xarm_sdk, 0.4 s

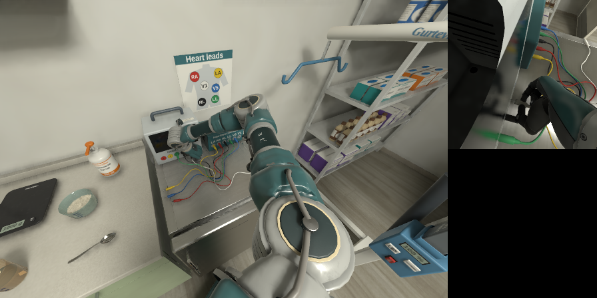R 577 -401 879, 47 7 -88, -53 -77 -35, 0, tips 17 35 106, 19 54 108, 6 45 63, -10 43 56, -22 42 51. Base. Head -53 44. Camera 102 -70 1469, 43 -57 -70, -80 -60 0
arm.set_servo_cartesian([577.1, -401.3, 879.0, -158.3, -19.2, -42.2])
arm.set_gripper_position(0)
arm.move_thumb(17.5, 34.8, 106.3)
arm.move_index(19.1, 54.0, 108.0)
arm.move_middle(6.2, 45.2, 62.9)
arm.move_ring(-10.0, 43.0, 55.9)
arm.move_little(-22.2, 42.0, 50.8)
base.move(0.0, 0.0, 0.0)
head.move(-53.0, 44.2)

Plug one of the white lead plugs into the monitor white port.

arm.set_servo_cartesian([575.5, -400.6, 880.9, -158.1, -22.1, -42.3])
arm.move_thumb(20.4, 54.1, 95.0)
arm.move_index(22.9, 35.2, 93.7)
arm.move_middle(6.3, 44.9, 62.7)
arm.move_ring(-10.1, 43.1, 55.8)
arm.move_little(-21.8, 42.1, 50.9)
base.move(0.2, -0.1, 0.0)
